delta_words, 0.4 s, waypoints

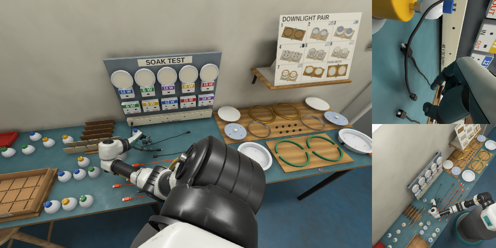R -187 673 484, 81 59 3, -4 0 100, 13, tips 15 27 124, 15 67 125, 7 43 73, -10 40 65, -21 39 59. Base. Head -69 46. Camera 722, 0 72 69, 100 0 0

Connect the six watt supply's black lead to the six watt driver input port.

R right 27 up 21 away 1 cw 2 tipleft 3 open 1t500499500i500500500m500500501r500500501l500500500 E501500
